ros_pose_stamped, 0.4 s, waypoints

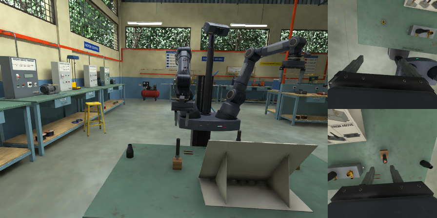R 513 -256 260, 0 0 -100, -5 -100 0, 45. L 313 424 500, 0 0 -100, 0 -100 0, 110. Base. Camera 1413 -355 515, -98 0 -19, 0 100 3
right_pose: {position: {x: 0.5127, y: -0.2564, z: 0.2604}, orientation: {x: -1.000, y: 0.025, z: 0.002, w: 0.001}}
right_gripper: {position: 0.0448}
left_pose: {position: {x: 0.3130, y: 0.4237, z: 0.4996}, orientation: {x: 1.000, y: 0.000, z: -0.002, w: 0.002}}
left_gripper: {position: 0.1100}
base: {forward: 0.0000, left: 0.0000, turn_left: 0.000}

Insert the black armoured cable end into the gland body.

right_pose: {position: {x: 0.5126, y: -0.2578, z: 0.2601}, orientation: {x: -1.000, y: 0.025, z: 0.003, w: 0.001}}
left_pose: {position: {x: 0.3128, y: 0.4220, z: 0.5002}, orientation: {x: 1.000, y: 0.000, z: -0.001, w: 0.001}}
base: {forward: 0.0042, left: 0.0205, turn_left: -0.057}
